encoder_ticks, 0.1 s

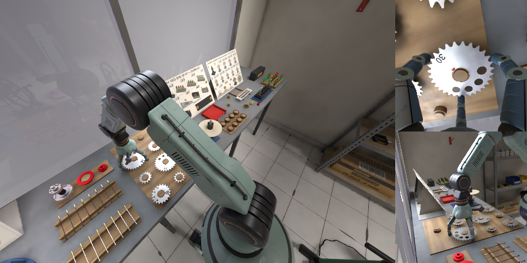R joints -7 40 89 -1 43 -29, 537 70 19, 0 0 -100, 80 61 0, 124, tips 0 -70 147, 61 35 147, -61 35 147. Torso joints 280. Base. Camera 22 149 673, 42 -52 -74, -77 -63 0
1968,2500,3066,2035,2540,1713,124,0,-70,147,61,35,147,-61,35,147,280,0,0,2048

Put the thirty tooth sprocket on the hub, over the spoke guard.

1967,2500,3066,2035,2540,1713,121,0,-73,147,60,34,147,-57,32,147,280,0,0,2048
